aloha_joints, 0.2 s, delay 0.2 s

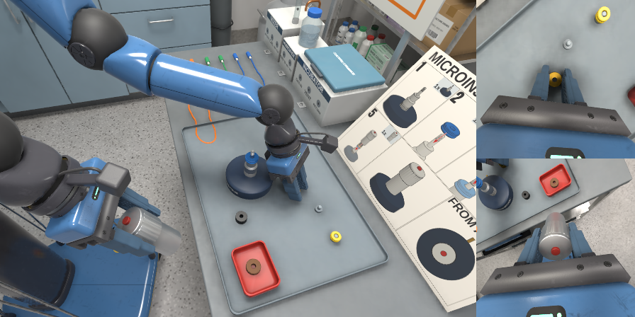R joints -25 -16 136 -12 -92 -160, 402 -116 168, 51 1 -86, 2 -100 0, 46. L joints -13 32 52 9 -60 159, 679 48 23, 36 -22 -91, -52 -86 0, 25. Torso joints 785. Camera 521 -291 564, 4 62 -79, 100 -1 4
[-0.224, 0.552, 0.899, 0.157, -1.041, 2.771, 0.27, -0.437, -0.277, 2.380, -0.206, -1.599, -2.788, 0.49, 0.785]

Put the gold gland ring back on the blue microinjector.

[-0.224, 0.503, 1.101, 0.147, -1.189, 2.795, 0.00, -0.439, -0.280, 2.384, -0.208, -1.599, -2.787, 0.39, 0.785]
